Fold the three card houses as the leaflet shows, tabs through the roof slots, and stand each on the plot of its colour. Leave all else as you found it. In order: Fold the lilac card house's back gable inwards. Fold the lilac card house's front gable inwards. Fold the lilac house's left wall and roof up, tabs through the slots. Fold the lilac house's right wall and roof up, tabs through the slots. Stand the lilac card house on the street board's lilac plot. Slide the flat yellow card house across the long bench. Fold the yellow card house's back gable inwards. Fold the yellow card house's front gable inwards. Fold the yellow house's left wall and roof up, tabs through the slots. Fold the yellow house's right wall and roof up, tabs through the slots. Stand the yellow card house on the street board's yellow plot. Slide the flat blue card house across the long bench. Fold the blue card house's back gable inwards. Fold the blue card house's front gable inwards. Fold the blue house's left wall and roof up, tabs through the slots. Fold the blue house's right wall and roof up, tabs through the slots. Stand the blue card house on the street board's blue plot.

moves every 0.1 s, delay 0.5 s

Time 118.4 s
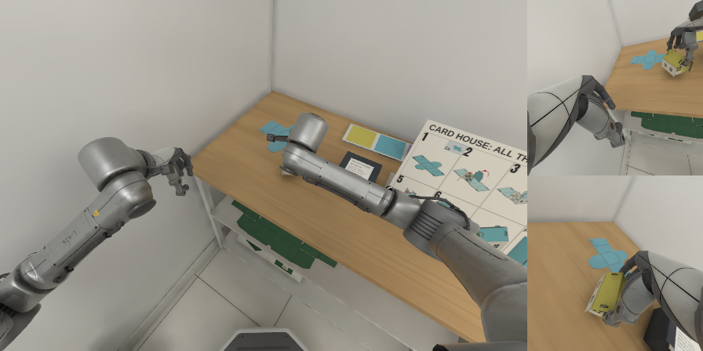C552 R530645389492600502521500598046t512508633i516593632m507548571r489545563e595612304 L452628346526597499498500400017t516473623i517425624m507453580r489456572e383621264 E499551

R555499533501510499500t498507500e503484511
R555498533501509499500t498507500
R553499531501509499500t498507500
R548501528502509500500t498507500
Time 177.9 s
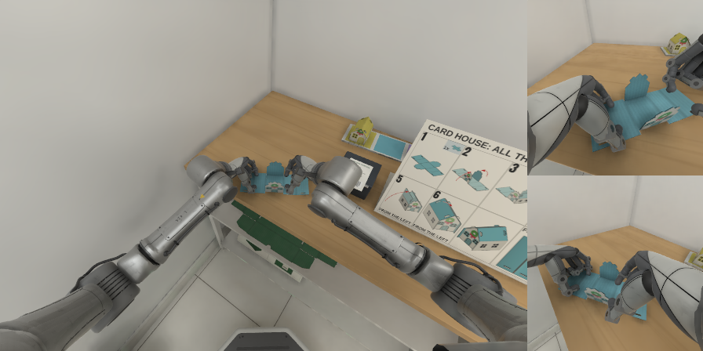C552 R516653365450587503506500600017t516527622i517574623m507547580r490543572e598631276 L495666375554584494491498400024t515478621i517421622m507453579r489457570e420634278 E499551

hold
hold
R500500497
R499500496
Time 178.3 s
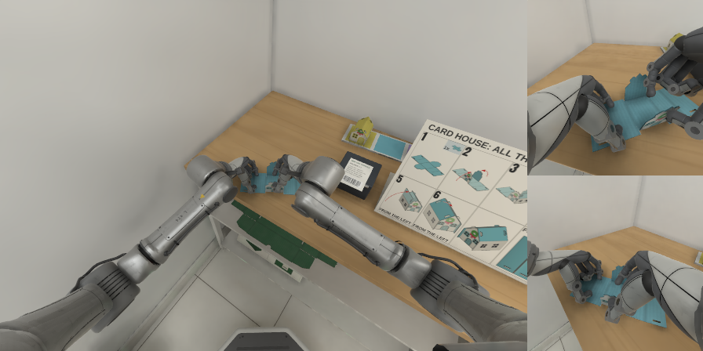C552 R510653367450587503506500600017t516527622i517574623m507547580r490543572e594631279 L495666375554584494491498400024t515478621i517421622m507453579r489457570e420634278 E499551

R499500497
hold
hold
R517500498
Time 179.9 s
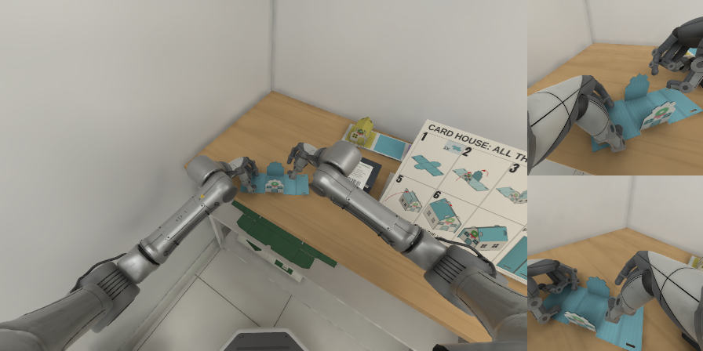C552 R520653380450586503505500600017t516527622i517574623m507547580r490543572e598626286 L495666375554584494491498400024t515478621i517421622m507453579r489457570e420634277 E499551

R500499495
R500499497
hold
R500500502
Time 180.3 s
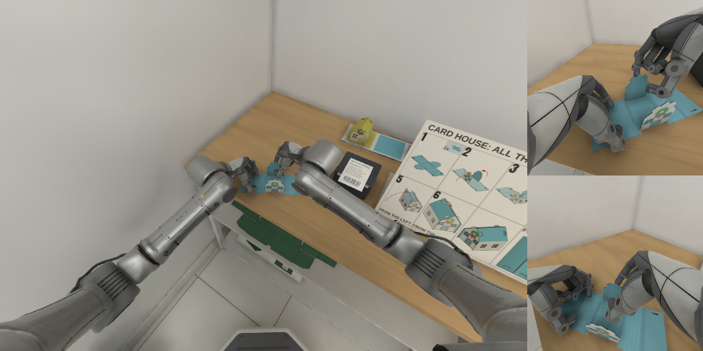C552 R511653380450587503506500600017t516527622i517574623m507547580r490543572e592627287 L496666375554584494491498400024t515478621i517421622m507453579r489457570e420634277 E499551

R500500504
hold
R500499501
hold
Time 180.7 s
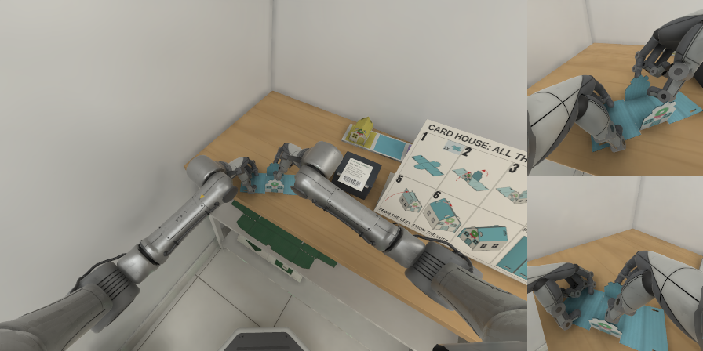C552 R511653379450587503506500600017t516527622i517574623m507547580r490543572e592628286 L495666375554584494491498400024t515478621i517421622m507453579r489457570e420634278 E499551

hold
R516498499
R532496497500500499500
R539497494500500495500
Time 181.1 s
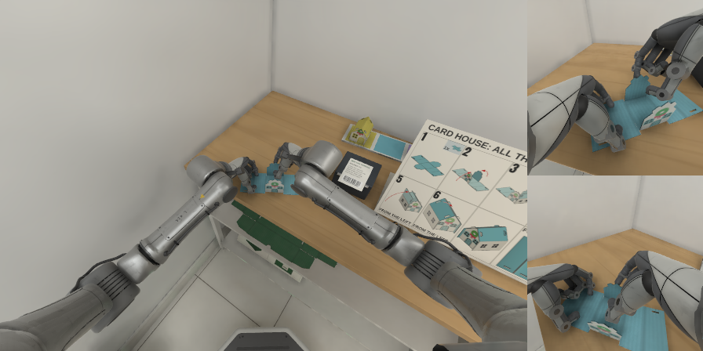C552 R511653380450587503506500600017t516527622i517574623m507547580r490543572e592627287 L495666375554584494491498400024t515478621i517421622m507453579r489457570e420634278 E499551

R540498492499500490500
R540499489498500484500e527484501
R539501487498500479500e524483503
R535505487499500480500e518487501
R529510489499500484500
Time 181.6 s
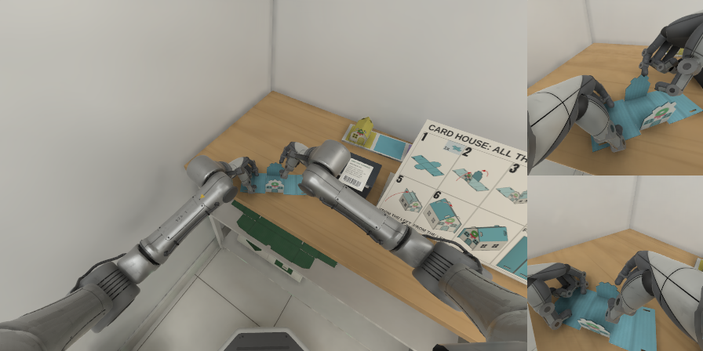C552 R520652379451587504506499600017t516527622i517574623m507547580r490543572e600625284 L495666375554584494491498400024t515478621i517421622m507453579r489457570e420634277 E499551

R520518493499500492500
R510522496499500501500
R504518498500500504500
R501511499500500503500
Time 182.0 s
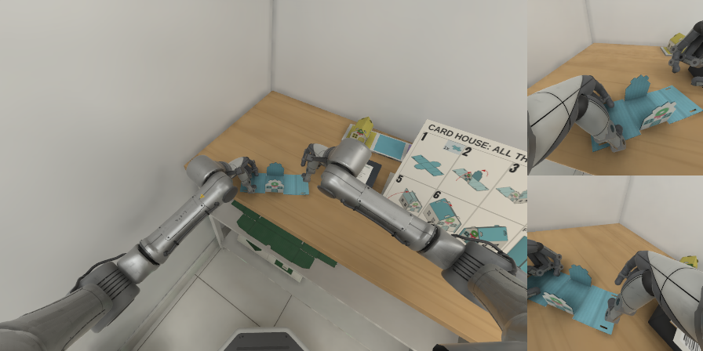C552 R538652374474597502506499600017t516527622i517574623m507547580r490543572e610619283 L495666375554584494491498400024t515478621i517421622m507453579r489457570e420634278 E499551

R500505500
hold
hold
hold
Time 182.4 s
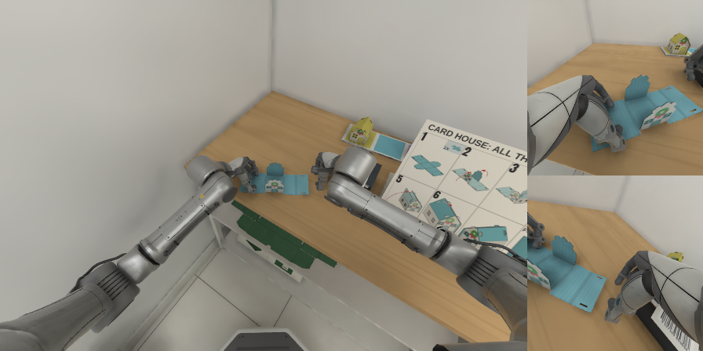C552 R546660371481598501506500600017t516527622i517574623m507547580r490543572e613621279 L495666375554584494491498400024t515478621i517421622m507453579r489457570e420634278 E499551

R492506500 L500508498
R484511501
R485507501
R490501500500500498500
R492494500499500486500
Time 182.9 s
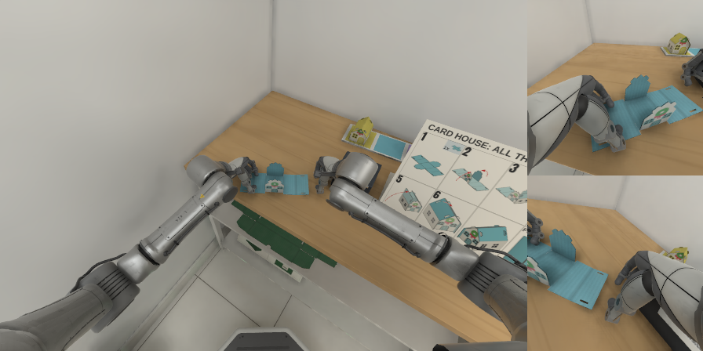C552 R546662372480598501506500600017t516527622i517574623m507547580r490543572e612621278 L495666375554584494491498400024t515478621i517421622m507453579r489457570e420634278 E499551

R490487500499500476500
R489481501e486491527
R489478501500499499500 L499508498
R489478500500499506500
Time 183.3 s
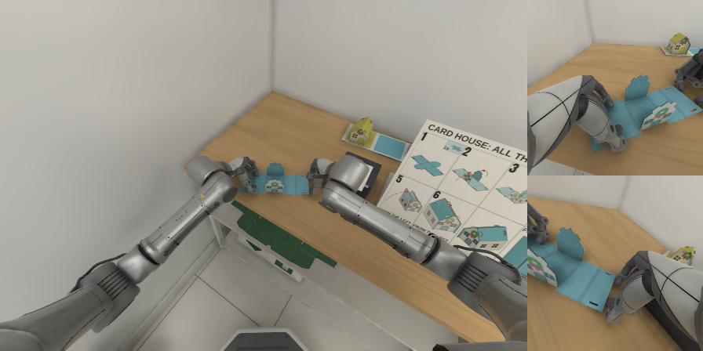C552 R541665372480598501506500600017t516527622i517574623m507547580r490543572e608623280 L495666375554584494491498400024t515478621i517421622m507453579r489457570e420634278 E499551

R488479500500500505500
R484480501500500503500
R480482501
R477485501
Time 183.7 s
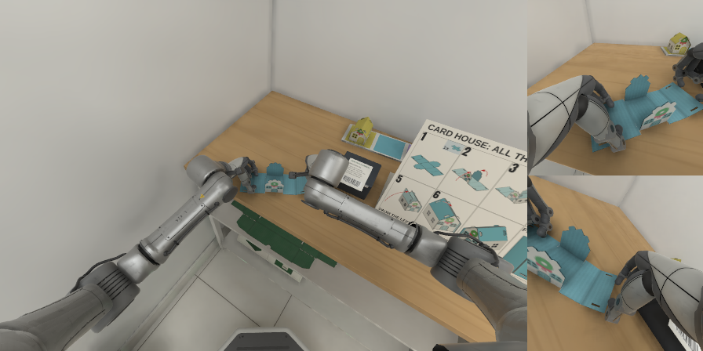C552 R539660372501600501507499600017t516527622i517574623m507547580r490543572e603621288 L495666375554584494491498400024t515478621i517421622m507453579r489457570e420634278 E499551

R476488501
R476492501
R477496501e483498512
R483503501500500504500
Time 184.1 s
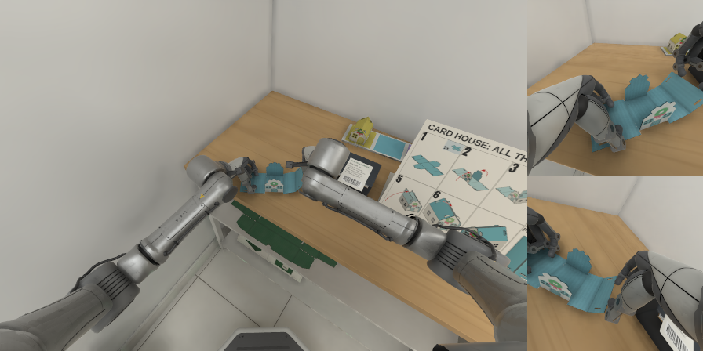C552 R532651372494600501507499600017t516527622i517574623m507547580r490543572e599620292 L495666375554584494491498400024t515478621i517421622m507453579r489457570e420634278 E499551

R489507501500500508500
R494508500500500512500i500500501
R495506500501500515500
R497507500502500516500i500501500
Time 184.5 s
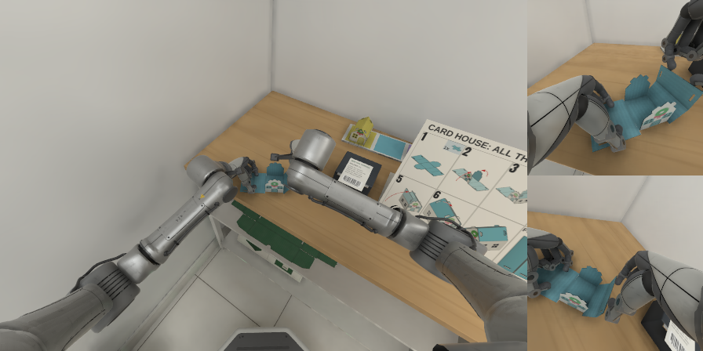C552 R522646373495600501506499600017t516527622i517574623m507547580r490543572e592620297 L495666375554584494491498400024t515478621i517421622m507453579r489457570e420634278 E499551

R498507500502500516500i500500499
R499506500501500516500
R499506500501500517500
R500506499501500517500
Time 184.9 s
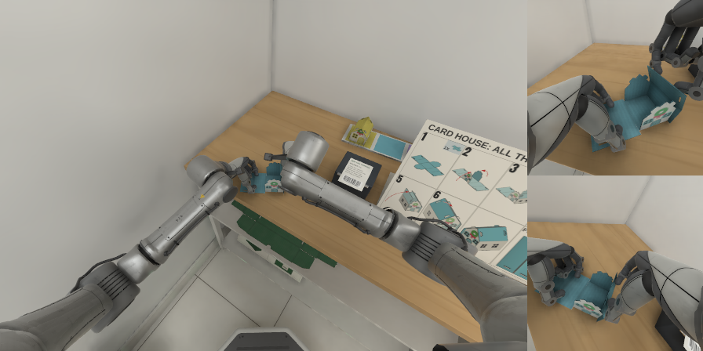C552 R517649373481598501506500600017t516527622i517574624m507547580r490543572e592623292 L495666375554584494491498400024t515478621i517421622m507453579r489457570e420634278 E499551

R500505499501500515500i500501501e507506483
R499504499501500509500
hold
hold
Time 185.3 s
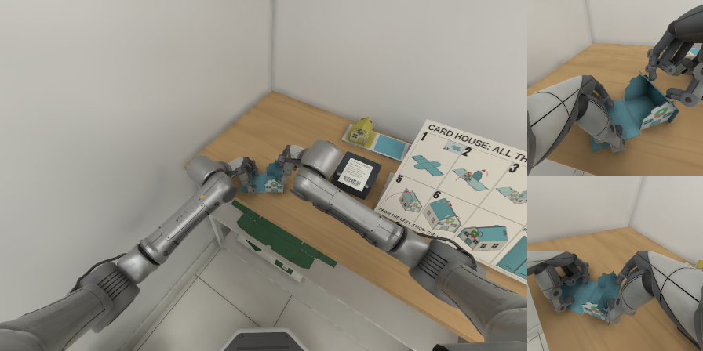C552 R515651374458591503506500600017t516527622i517574623m507547580r490543572e595628284 L495666375554584494491498400024t515478621i517421622m507453579r489457570e420634278 E499551

hold
R501503499500500505500i499501502
R505504499500500508500
R508506499500500506500 L500504498
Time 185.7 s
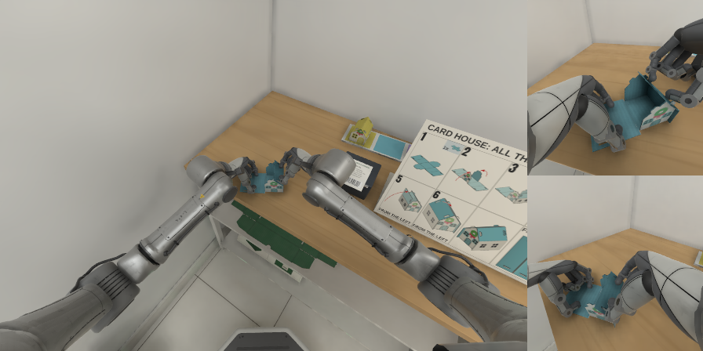C551 R515652374443582504506499600017t516527622i518574623m507547580r490543572e597630279 L495666375554584494491498400024t515478621i517421622m507453579r489457570e420634278 E499551

R508507499 L500500498
R504504499 L499496499500499500500
R501501499 L498492499500499502500
L495491499501500508500
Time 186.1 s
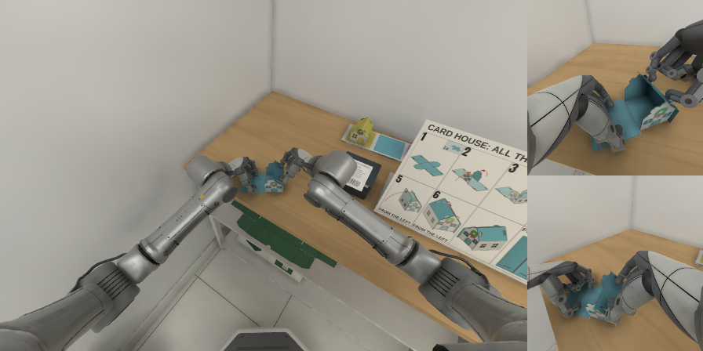C552 R516652374439579504507499600017t516527622i517574623m507547580r490543572e599630277 L495666375554584494491498400024t515478621i517421622m507453579r489457570e420634278 E499551

Ri500500499 L492492499502499515500t500501500i500499500m500500501r500500501
L490493499503499518500
L490494499503500518500t500501500m500500501
L493496500502500512500
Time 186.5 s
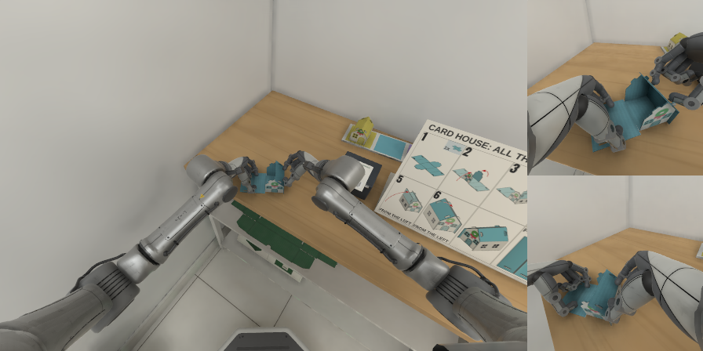C552 R518654373436577504507500600017t516527622i517575625m507547580r490543572e600630274 L495665374553584494492498400027t515479622i517419623m507453579r489457570e420634277 E499551

hold
hold
hold
hold
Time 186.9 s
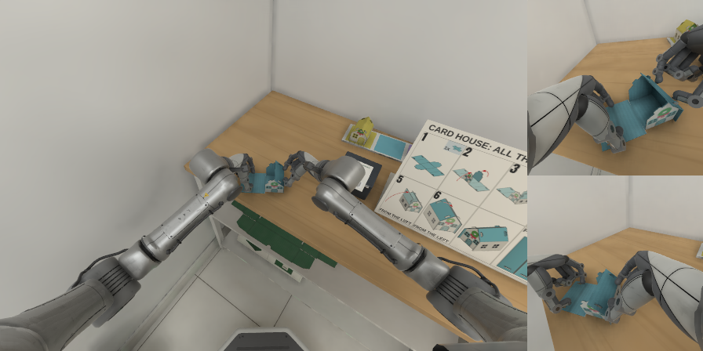C552 R518654373436577504506500600017t516527622i517575624m507547580r490543572e600630274 L491662374534594497494499400028t515480622i517418623m507453580r489457571e420632281 E499551

hold
L499500499
hold
L499500498
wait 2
R499500499500499500500 L493500500500500505500t500498500i500501500
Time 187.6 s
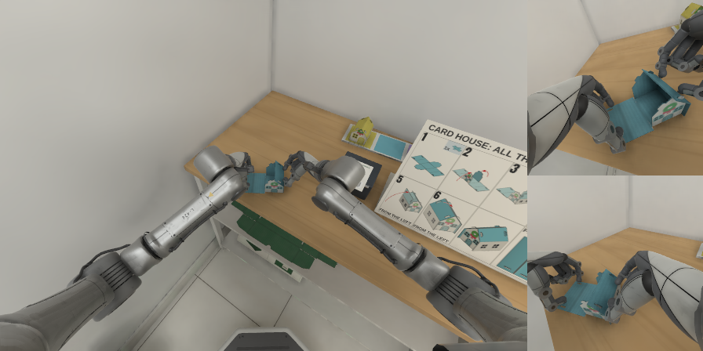C552 R518654373436577504506500600017t516527622i517575624m507547580r490543572e600630274 L489662375527596498494500400028t515481622i517418623m507453580r489457571e420632281 E499551

R498500499 L486500500501499510500t501495500i501504500
R498500500 L484500500501499512500
L485500499501500513500t501496500i501504500
R500499499 L484500500501500513500t501496500i500504500
L485501500501500512500t500495499i500506499m500500499r500500499
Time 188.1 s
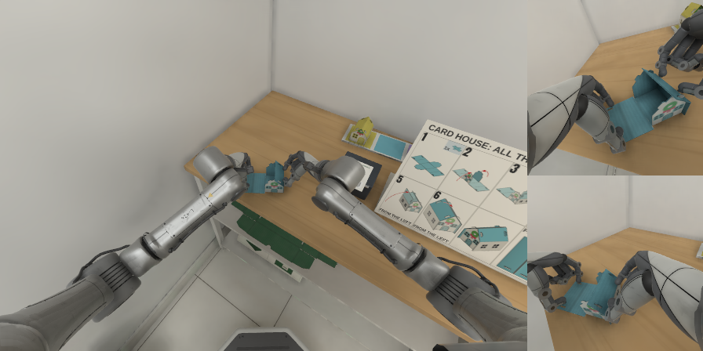C552 R518654373436577504506500600017t516527622i517575624m507547580r490543572e600630274 L489662374527596498494500400028t515481622i517418623m507453580r489457571e420632282 E499551

L493505499500500513500t500499500i499500500m500500501r500500501
L502510498500500513500t500498500i500502500m500500501r500500501e510496511
L507509499501500508500t500500501i500499501m500500501r500500501e509498509
L506506499e507500504
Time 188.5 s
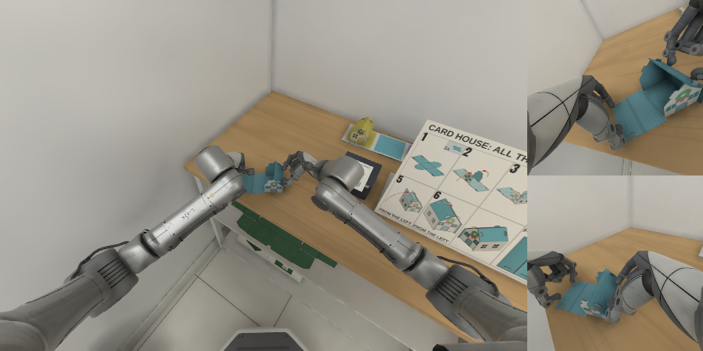C552 R518654373436577504506500600017t516527622i517575624m507547580r490543572e600630274 L481663375508600500494500400021t515475622i518423623m507453580r489457571e418630284 E499551

L507503498t500501500
L508502498499500500500
L506500499
L504497499
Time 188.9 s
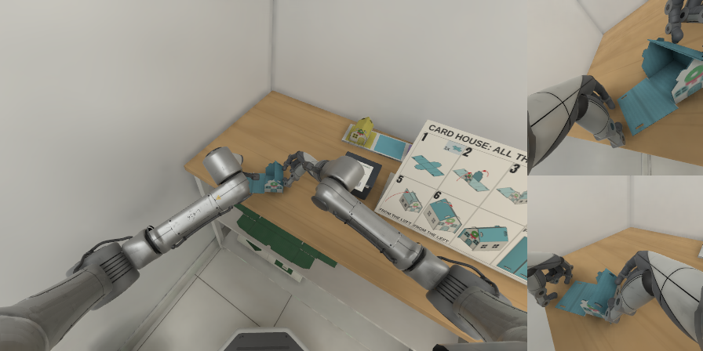C552 R518654373436577504506500600017t516527622i517575624m507547580r490543572e600630274 L479666375490600501494500400017t516472622i517426623m507453580r489457572e420629287 E499551

L502492499500500497500
L502486499500500494500i500500501
L504480499500501491500
L507477499500501491500
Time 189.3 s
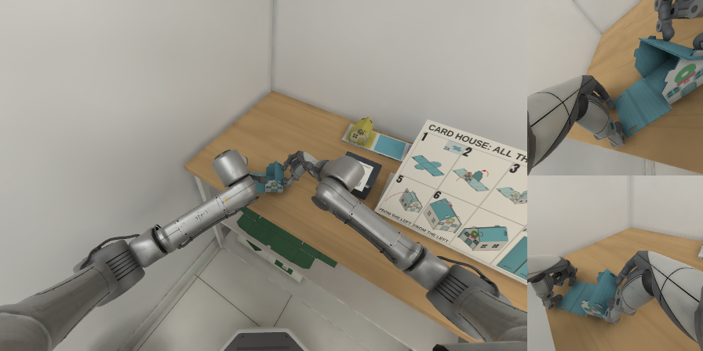C552 R518654373436577504506500600017t516527622i517574623m507547580r490543572e601630275 L481666375489599501495500400017t516473622i517426623m507453580r489457572e423629288 E499551

L511477498499500492500
L514478498499500494500i500501499
L517480498
Ri500500501 L519481498
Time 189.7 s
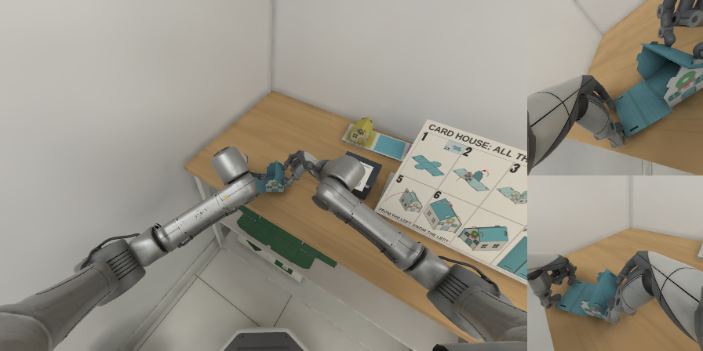C552 R518654373436577504506500600017t516527622i517574623m507547580r490543572e601630274 L482662375495600500495500400017t516473622i517425624m507453580r489457572e421629287 E499551

L522484498e514494512
L523488498
L523492498
L522495498500500499500e511493511
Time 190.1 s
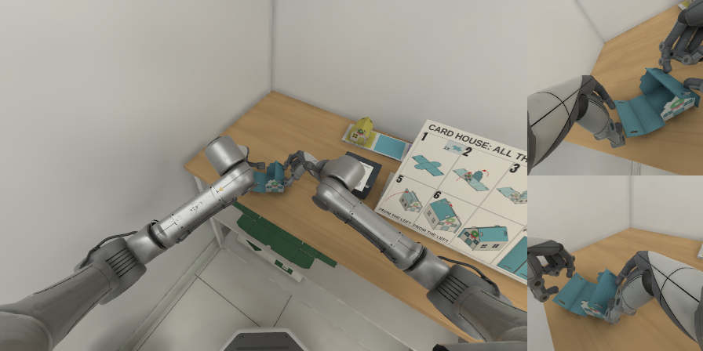C552 R518654373436577504506500600017t516527622i517574623m507547580r490543572e600630274 L487653374505600500495500400017t516473622i517426624m507453580r489457572e424628289 E499551

L517501498500500497500e500492510
Ri500501500 L510507499500500495500e496498503
L506508499500500492500
L505506498500500489500
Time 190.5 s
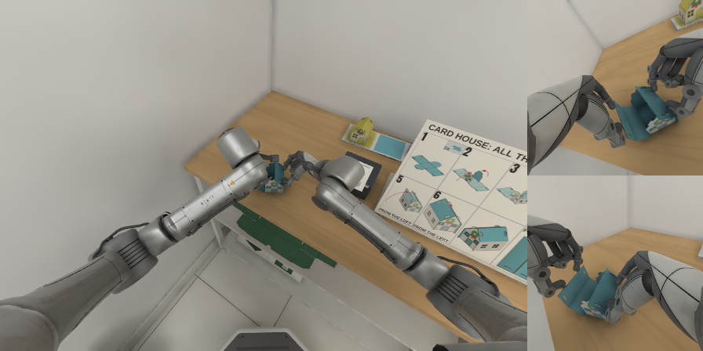C552 R518654373436577504506500600017t516527622i517574624m507547580r490543572e600630274 L497647374505600500495500400017t516473622i517426624m507453580r489457572e431626294 E499551

L504505498500500488500
Ri499501500 L502506498499500488500
L500505499499500487500
L500505499500500487500
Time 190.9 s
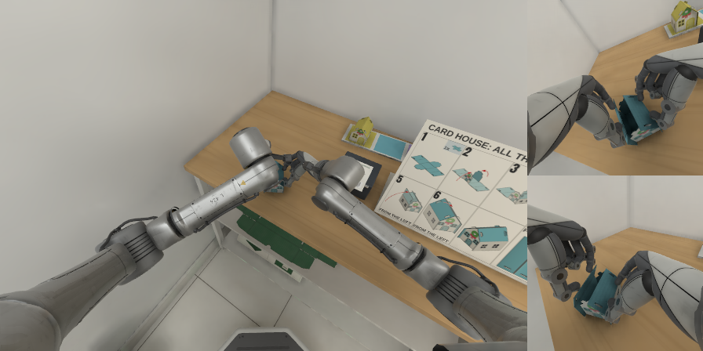C552 R518654373436577504506500600017t516527622i518574624m507547580r490543572e600630274 L504648374510600499495500400017t516473622i517426623m507453580r489457572e431625295 E499551

L500505499500500488500
L500506499499500489500i500499501
Ri500500501 L500506499499500493500
R500499500 L500504498
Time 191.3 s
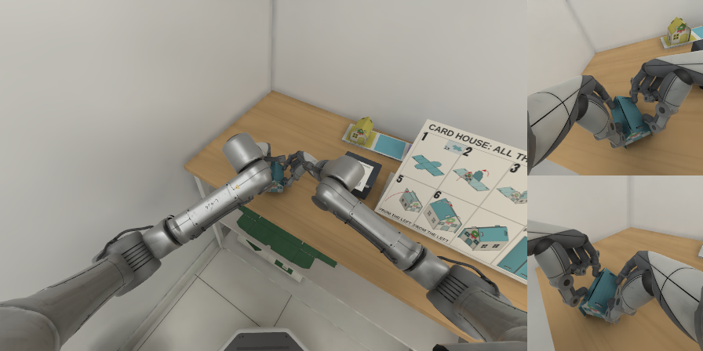C552 R518654373436577504506500600018t516527622i517575624m507547580r490543572e600630274 L506651373527596498495500400017t516473622i517426623m507453580r489457572e429629289 E499551

R503494500 L498498498t500499501i499498502
R505489499 L496492499
R504485498 L496487499
R502485498i500499499 L497486499i500501500
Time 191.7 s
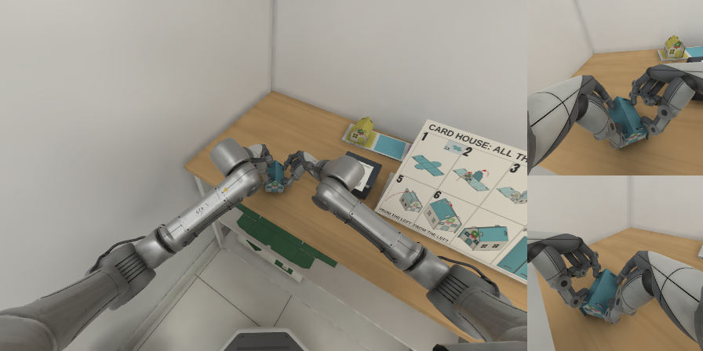C552 R518654373436577504506500600018t516527622i517575623m507547580r490543572e601630275 L507651374543590498495500400017t516473622i518427622m507453580r489457572e427631285 E499551

R500491499 L498490499i500501499
L499496499
R500499499
R500499499
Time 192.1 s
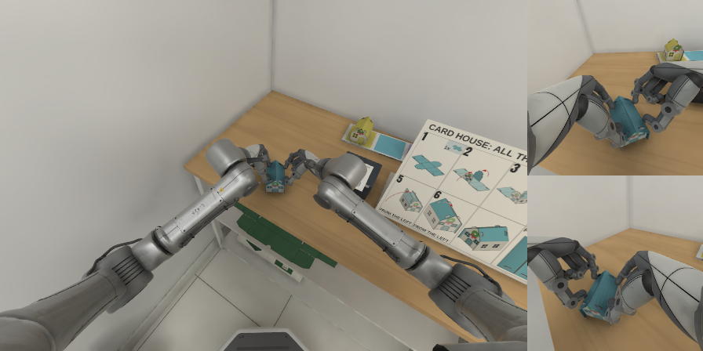C552 R519651373436577504506500600018t516527622i517575624m507547580r490543572e602629275 L505649373544590498495500400017t516472623i517425624m507453580r489457572e425631285 E499551

hold
hold
hold
L499498499
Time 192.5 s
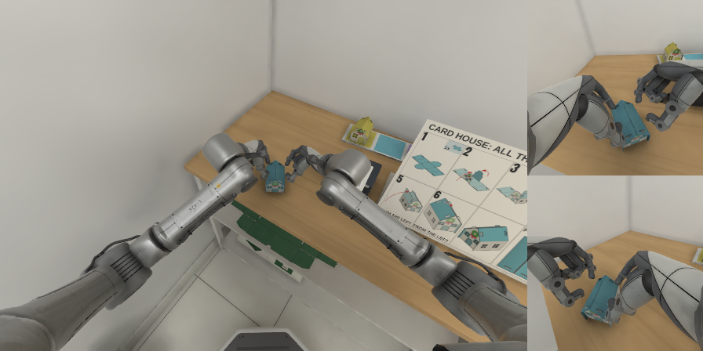C552 R520648373436577504506500600017t516527622i517574623m507547580r490543572e603628275 L505647373544590498495500400017t516472623i517426623m507453580r489457572e425630286 E499551

hold
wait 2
R500497499e501495502 L499497499e498495503
R500490499e501489502 L500491499e498488503
R499482499e500482502 L500482499e499482502
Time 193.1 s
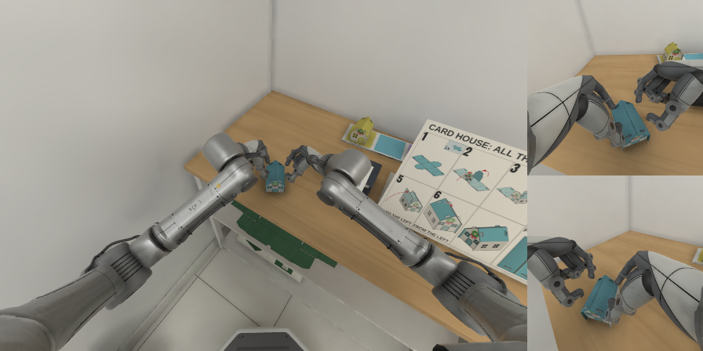C552 R520648373436577504506500600017t516527622i517574623m507547580r490543572e603628275 L505646373544590498495500400017t516472623i517426623m507453580r489457572e425630286 E499551

R499477499e500479502 L499477499e500479502
R500476499e500478502 L499476499e500478502
R500479499e499479501 L499480499e501479501
R500486499e499484500 L499487499e501483500
L500495499e501492500
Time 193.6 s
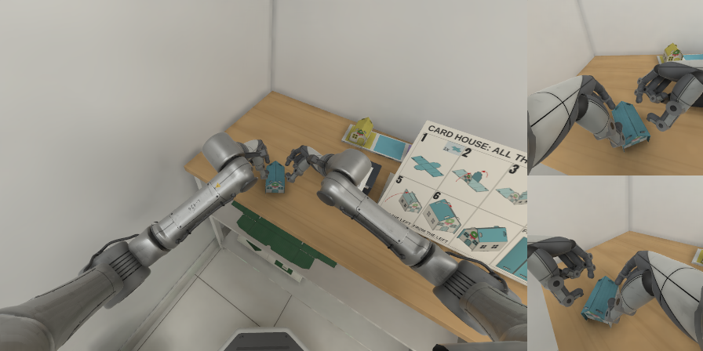C552 R520648373436577504506500600017t516527622i517574623m507547580r490543572e603627276 L505646373544590498495500400017t516472623i517426623m507453580r489457572e424629286 E499551

R499499499 Le501499501
hold
hold
hold
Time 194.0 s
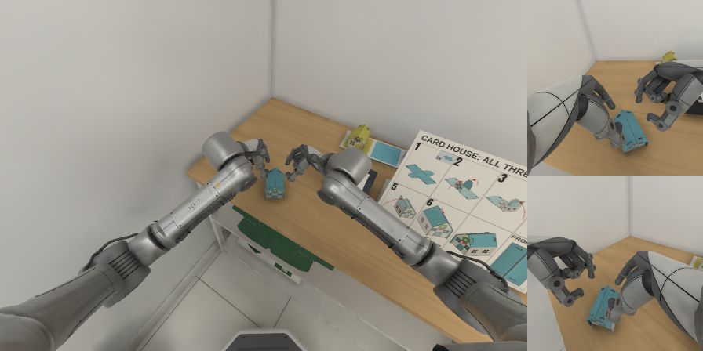C552 R520648373436577504506500600017t516527622i517574623m507547580r490543572e603627276 L505646373544590498495500400017t516472623i517426623m507453580r489457572e424629287 E499551

R495500499499500490500t500497500i500503500 L478496487500500502500
R490501499499501479500t499494500i499506500 L458494476500500504500
R486501499498501474500t498491501i499509501 L449493471500500505500
R486502499498501474500t498490505i499511505 L448493471500500505500
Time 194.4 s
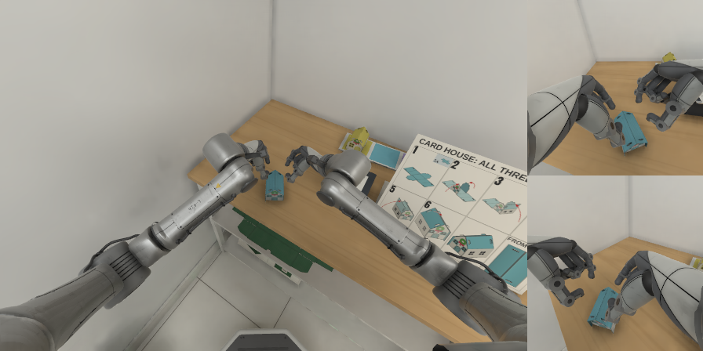C552 R520648373436577504506500600017t516527622i517574623m507547580r490543572e603628276 L505647373544590498495500400017t516472623i517426623m507453580r489457572e425630286 E499551

R488502500498501474500t497488508i499511508 L450494472500500505500
R489502500498501474500t497486510i500510510 L452494472500500505500
R489503500498501474500t498490506i500510507 L452494472500500505500e458489474
R489504500498501474500t498490503i501510503 L451494472500500505500e458486473
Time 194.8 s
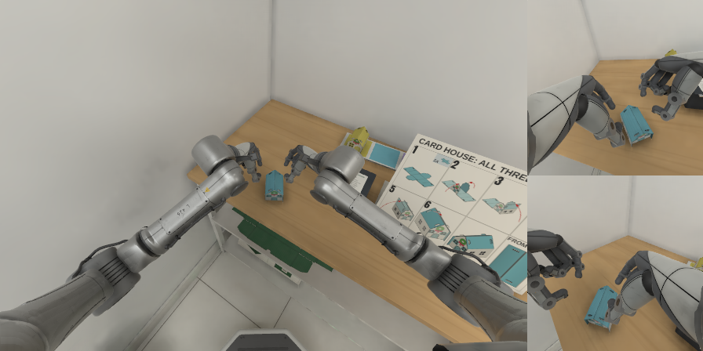C552 R518649373452588503506500600023t515523622i517578624m507547580r490543572e598626283 L493645367540592498495500400016t516472623i517426623m507453580r489457572e413631279 E499551

R488503500498501473500t498491501i500510501 L453493473499500505500
R489505499498501475500t499492500i500509500e465485526 L459494476499500505500
R494511499499501485500t499494500i500506500 L472496483
R499517499 L485497490500500502500
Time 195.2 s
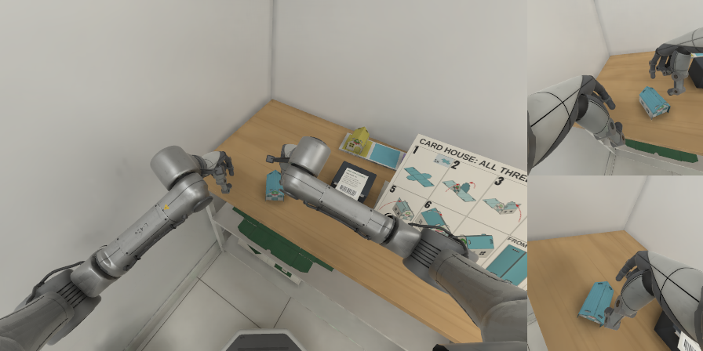C552 R515651373488599501508500600046t512508632i516593634m507547580r490543572e587622297 L472643355534594499496501400016t516472623i517426623m507453580r489457572e396629267 E499551

R502521499500500499500 L495498495
R502520499 L500498498
R501514499
R500508499
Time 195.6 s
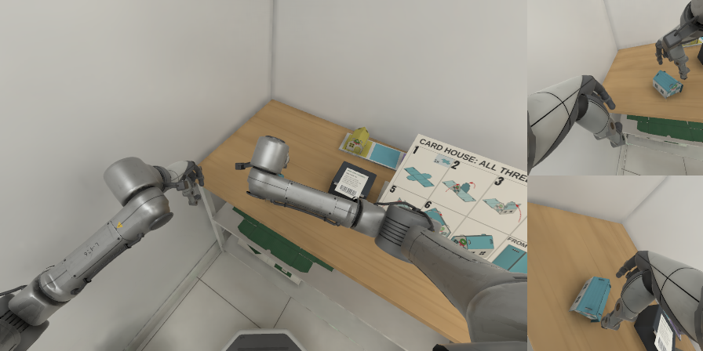C552 R512654373524597498510499600063t510498634i516606635m507547580r490543572e575617306 L453641345527596500496501400016t516472623i517426623m507453580r489457572e384624256 E499551

hold
R501500499
hold
hold
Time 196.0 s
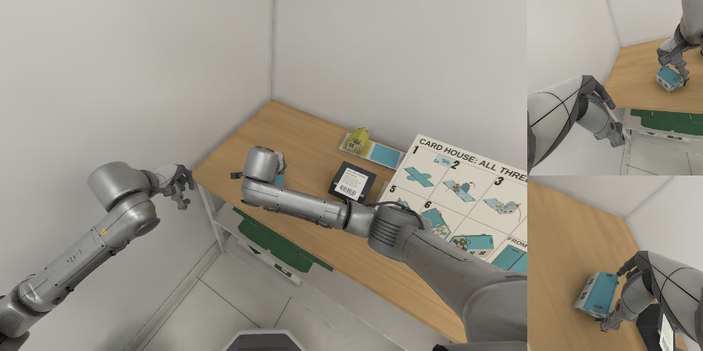C552 R512663373526597498510500599066t510495634i516607635m507547580r490543572e573619304 L450640343526597500496501400016t516472623i517426623m507453580r489457572e382623254 E499551

hold
hold
hold
R502498499 L502499499
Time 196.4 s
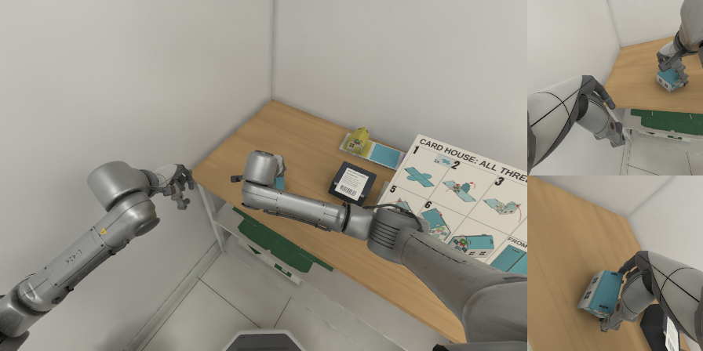C552 R512664373526597498510499599066t510495634i516607635m507547580r490543572e573620303 L450641343526597499496500400016t516472623i517426623m507453580r489457572e382623255 E499551

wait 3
Rt500502500i500496500
Rt501506500i500493500
Rt501509500i500490500
Rt502510499i500490498
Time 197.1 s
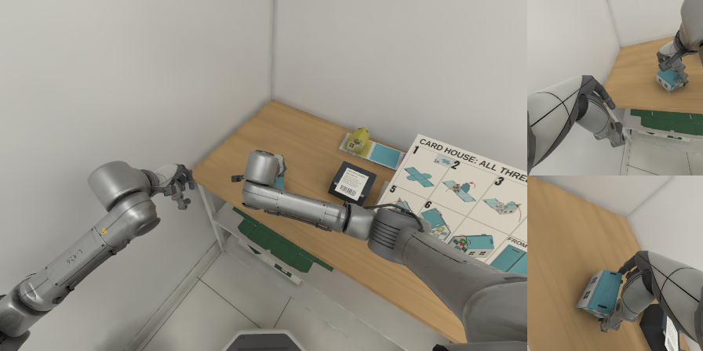C552 R512664373526597498510499599066t510495634i516607635m507547580r490543572e573620303 L450641343526597499496500400016t516472623i517426623m507453580r489457572e382623255 E499551

Rt502510496i500490495
Rt500502500i500499501r500500499
Rt499502502i500498503m500500497r500500497
Rt498501502
Rt500510500i501488497m500500496r500500497
Rt501511499m500500497r500500497
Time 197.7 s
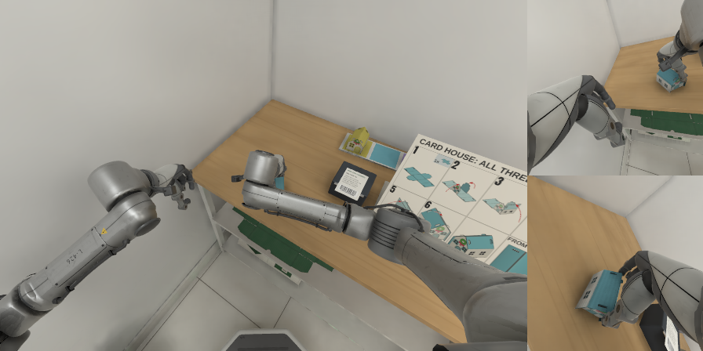C552 R512664373526597498510499599051t511504634i516596634m507547580r490543572e573620303 L450641343526597499496500400016t516472623i517426623m507453580r489457572e382623255 E499551

Rt500510500m500500497r500500497
Rt500509500i500493499m500500497r500500497
Rt500508500m500500497r500501497
Rt500508500m500500497
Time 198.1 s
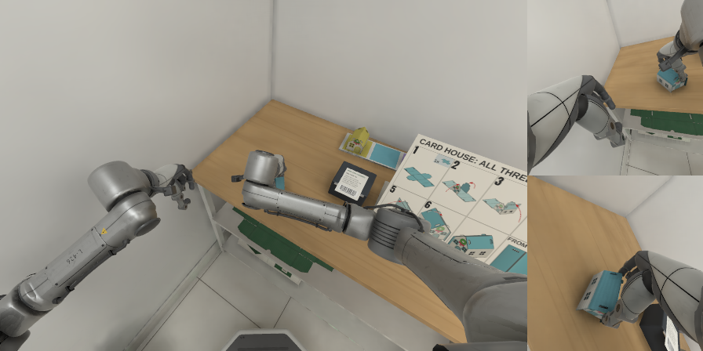C552 R512664373526597498510499599052t511504634i516596636m507547577r490543569e573620303 L450641343526597499496500400016t516472623i517426623m507453580r489457572e382623255 E499551

Rt499508500m500501498
Rt499507500r499501499
Rt499507500i500492499m500501499
R506488500500501500500t499507500
